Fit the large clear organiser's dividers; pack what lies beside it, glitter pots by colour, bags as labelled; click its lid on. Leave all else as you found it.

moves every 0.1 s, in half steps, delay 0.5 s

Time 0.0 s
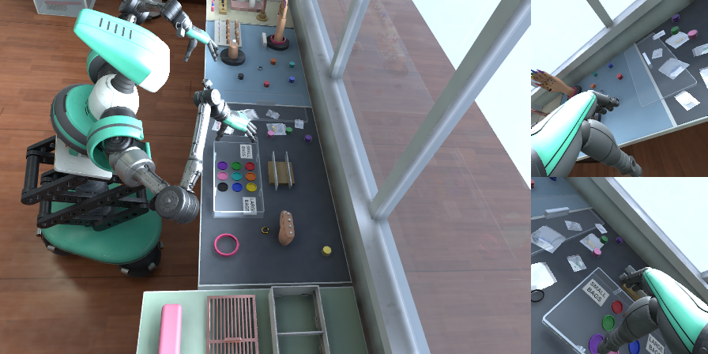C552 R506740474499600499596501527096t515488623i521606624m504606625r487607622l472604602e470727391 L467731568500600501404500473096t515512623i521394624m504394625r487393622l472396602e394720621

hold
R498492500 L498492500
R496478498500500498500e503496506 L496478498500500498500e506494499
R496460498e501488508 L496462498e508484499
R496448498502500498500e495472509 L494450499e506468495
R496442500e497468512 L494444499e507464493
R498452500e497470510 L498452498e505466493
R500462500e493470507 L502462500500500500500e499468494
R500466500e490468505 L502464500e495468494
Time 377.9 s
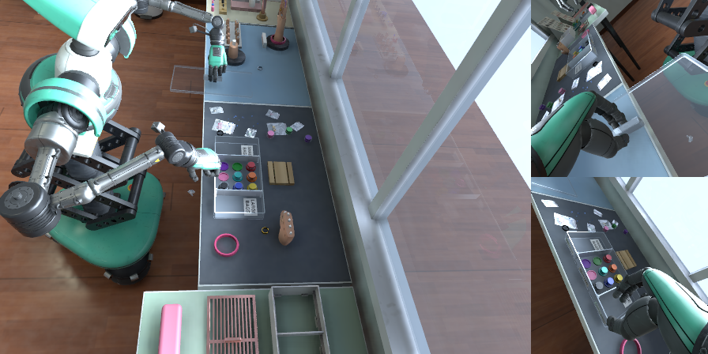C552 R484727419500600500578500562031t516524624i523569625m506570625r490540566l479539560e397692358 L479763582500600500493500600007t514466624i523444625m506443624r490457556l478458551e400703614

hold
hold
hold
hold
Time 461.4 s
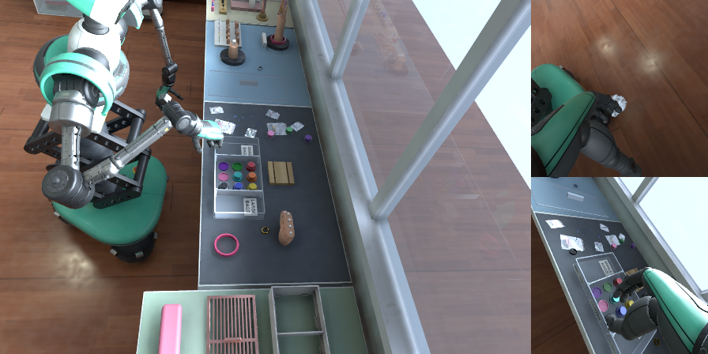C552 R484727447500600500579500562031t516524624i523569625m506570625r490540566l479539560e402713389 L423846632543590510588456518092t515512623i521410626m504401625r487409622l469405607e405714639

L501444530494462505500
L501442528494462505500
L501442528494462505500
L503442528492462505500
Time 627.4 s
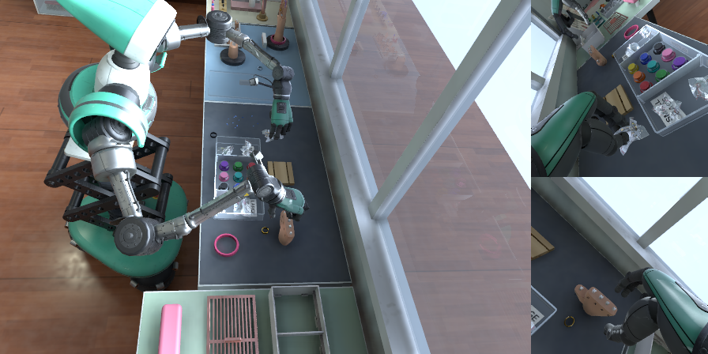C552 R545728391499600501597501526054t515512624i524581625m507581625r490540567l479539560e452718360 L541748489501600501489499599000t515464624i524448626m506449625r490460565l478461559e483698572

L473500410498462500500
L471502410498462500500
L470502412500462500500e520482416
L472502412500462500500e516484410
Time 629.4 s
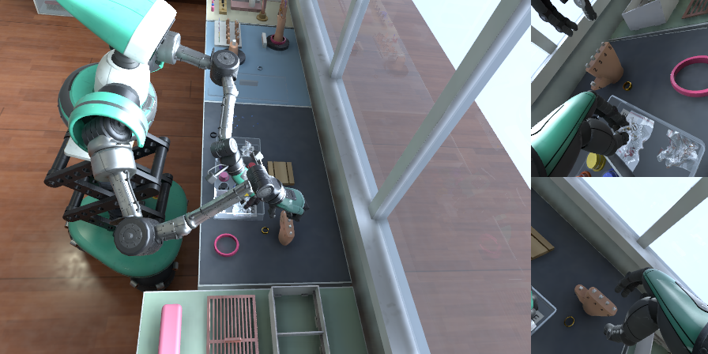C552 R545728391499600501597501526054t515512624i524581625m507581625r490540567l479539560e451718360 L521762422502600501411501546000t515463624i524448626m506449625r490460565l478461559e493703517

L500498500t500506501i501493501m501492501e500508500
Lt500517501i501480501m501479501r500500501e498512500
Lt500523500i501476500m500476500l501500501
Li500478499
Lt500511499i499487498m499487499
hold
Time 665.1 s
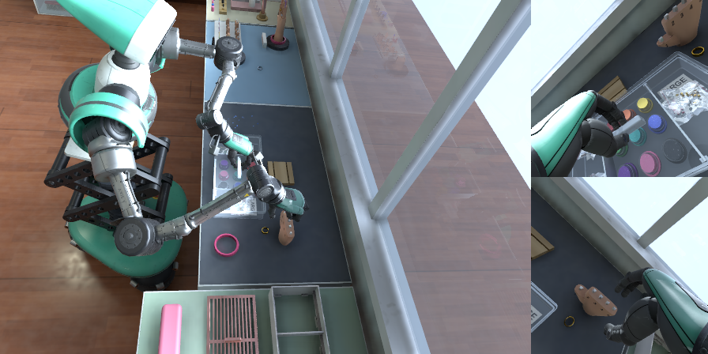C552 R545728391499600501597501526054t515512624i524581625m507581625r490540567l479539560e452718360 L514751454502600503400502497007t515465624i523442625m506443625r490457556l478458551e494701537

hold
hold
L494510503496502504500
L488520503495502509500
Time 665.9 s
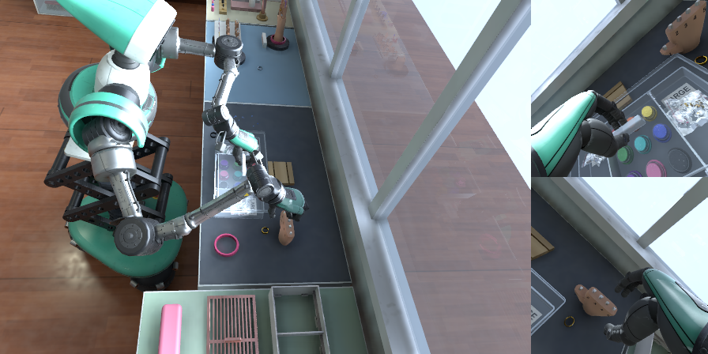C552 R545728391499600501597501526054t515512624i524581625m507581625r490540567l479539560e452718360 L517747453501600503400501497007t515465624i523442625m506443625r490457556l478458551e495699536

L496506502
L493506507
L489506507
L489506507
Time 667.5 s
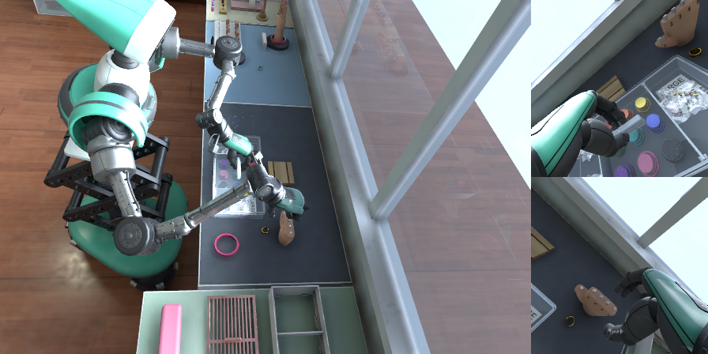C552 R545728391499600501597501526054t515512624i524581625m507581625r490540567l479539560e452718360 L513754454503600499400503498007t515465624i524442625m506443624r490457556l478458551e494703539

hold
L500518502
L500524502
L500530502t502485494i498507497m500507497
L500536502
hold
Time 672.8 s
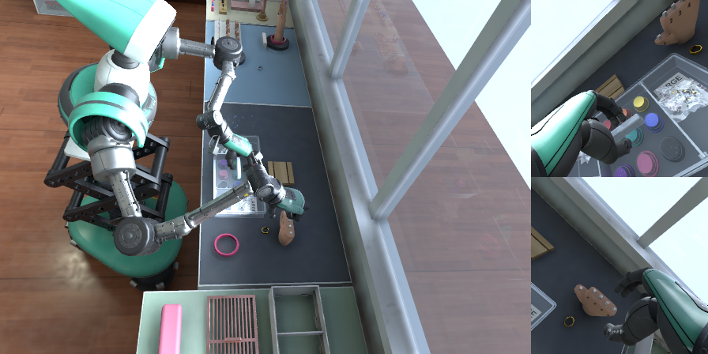C552 R545728391499600501597500526054t515512624i524581625m507581625r490540567l479539560e451718360 L513755454503600499400503498029t515475624i523431625m506431625r490459561l478461555e494703539

L532476601500508500500r500501501l500500501e466484608
L532480603500508500500r500500501l500500501e456490607
L532480603502508500500e449492599
L530482604502508500500e441494594
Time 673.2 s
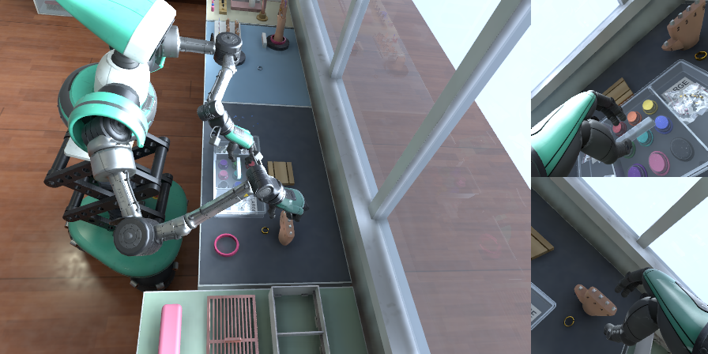C552 R545728391499600501597500526054t515512624i524581625m507581625r490540567l479539560e451718360 L514747459503600499400503499030t515476624i524430625m506431625r490459565l478461557e494700544

L530482604502508500500e436494584
L532482603500506500500e431494577
L532484601500506502500e430496569
L532484603502508502500e431496559
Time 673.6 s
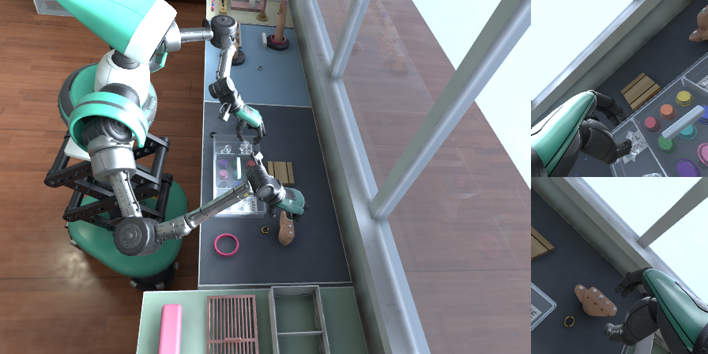C552 R545728391499600501597500526054t515512624i524581625m507581625r490540567l479539560e451718360 L520742479502600499400502505030t515476624i524430625m506431625r490460566l479461559e487697566

L532482603502508500500e432496551
L530482604500508500500e437498540
L530482602500508500500e441498534
L532484603502508500500e448498527
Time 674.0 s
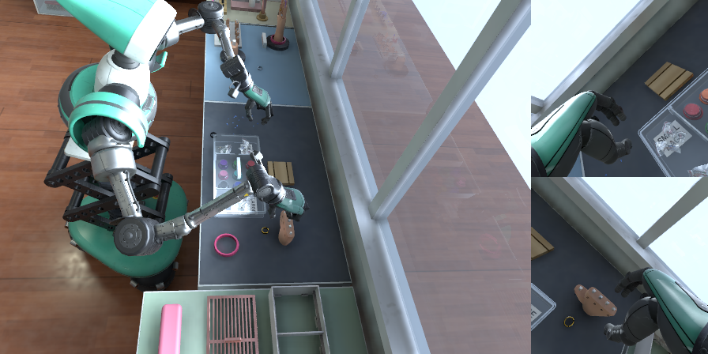C552 R545728391499600501597500526054t515512624i524581625m507581625r490540567l479539560e451718360 L527738501502600500401502510030t515476624i524430625m506431625r490460566l479461559e473695585

L532484603502506500500e456496520
L530484604500506500500
L532482601500508500500
L529484596502508500500
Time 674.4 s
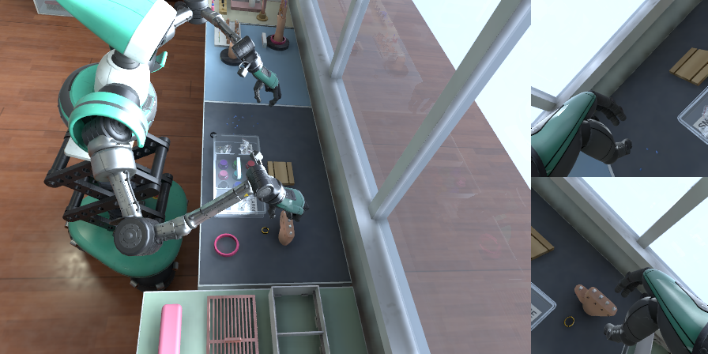C552 R545728391499600501597500526054t515512624i524581625m507581625r490540567l479539560e451718360 L533735523501600500401501516030t515476624i524430625m506431625r490460566l479461559e459695596

L523486576502506500500
L517490553
L509496527
hold
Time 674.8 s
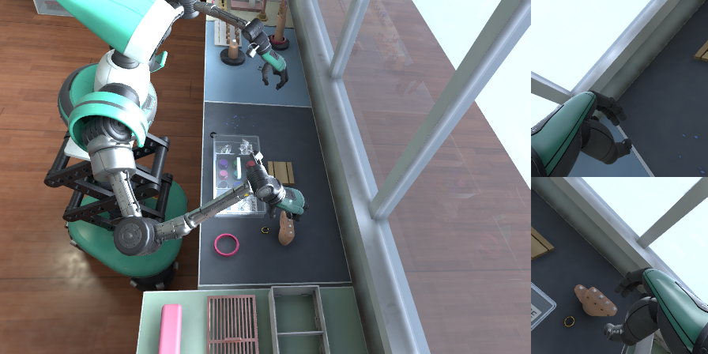C552 R545728391499600501597500526054t515512624i524581625m507581625r490540567l479539560e451718360 L540731545501600500402501521030t515476624i524430625m506431625r490460566l479461559e449694601

hold
hold
hold
hold
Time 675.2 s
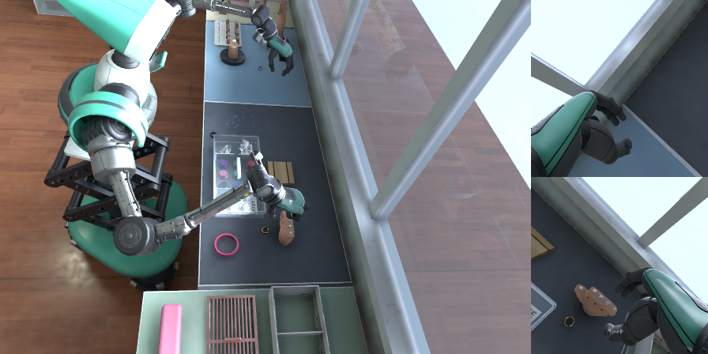C552 R545728391499600501597500526054t515512624i524581625m507581625r490540567l479539560e451718360 L545728562501600500403500526030t515476624i524430625m506431625r490460566l479461559e446694602

hold
hold
hold
hold
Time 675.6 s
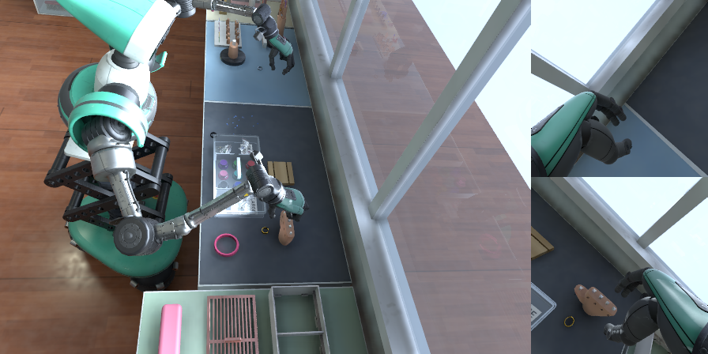C552 R545728391499600501597500526054t515512624i524581625m507581625r490540567l479539560e451718360 L546728563501600501403500526030t515476624i524430625m506431625r490460566l479461559e446694602

hold
hold
hold
hold
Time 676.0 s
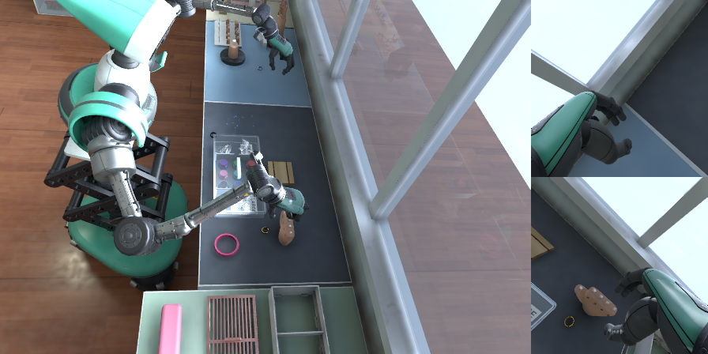C552 R545728391499600501597500526054t515512624i524581625m507581625r490540567l479539560e451718360 L546728563501600501403500526030t515476624i524430625m506431625r490460566l479461559e446694602

done
